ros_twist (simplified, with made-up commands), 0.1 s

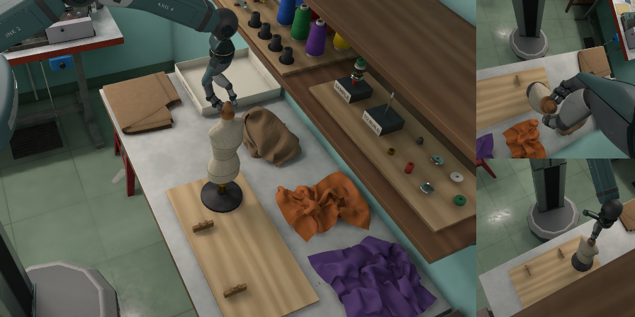R 698 2 425, 41 -44 -80, -54 58 -60, 36, tips 15 21 124, 24 72 125, 6 72 125. Camera 410 -994 1317, 22 65 -73, 97 -25 7

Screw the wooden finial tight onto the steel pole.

twist: {linear: {x: 0.000, y: 0.000, z: 0.000}, angular: {x: 0.00, y: 0.00, z: 0.00}}
gripper: {position: 0.035}
thumb: {thumb_x: 0.000, thumb_y: 0.000, thumb_z: 0.000}
index: {index_x: 0.000, index_y: 0.000, index_z: 0.000}
middle: {middle_x: 0.000, middle_y: 0.000, middle_z: 0.000}
